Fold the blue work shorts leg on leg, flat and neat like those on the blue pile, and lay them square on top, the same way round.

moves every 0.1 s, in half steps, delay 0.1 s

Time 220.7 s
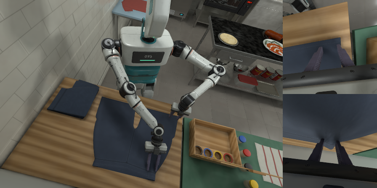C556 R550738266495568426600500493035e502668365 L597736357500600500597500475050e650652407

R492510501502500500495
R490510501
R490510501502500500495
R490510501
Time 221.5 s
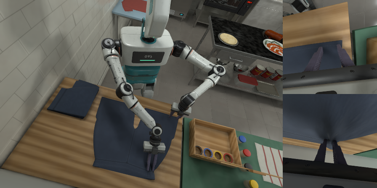C556 R548738267496568426600500494015e498666363 L597736357500600500597500475050e650652407

R490510499502500500495
R490510501
R490510501502502500497
R490510501
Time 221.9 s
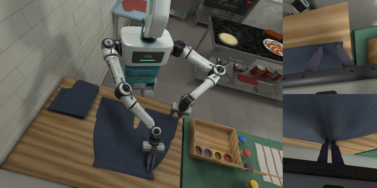C556 R547738267496567426600499494008e496666362 L597736357500600500597500475050e650652407

R490510501
R488512501
R488510501
hold
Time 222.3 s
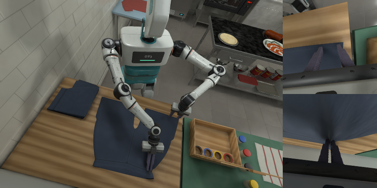C556 R546738267496567426600499494008e494665361 L597736357500600500597500475050e651652407

hold
hold
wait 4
L501502490500502500500
L502506476500508500500
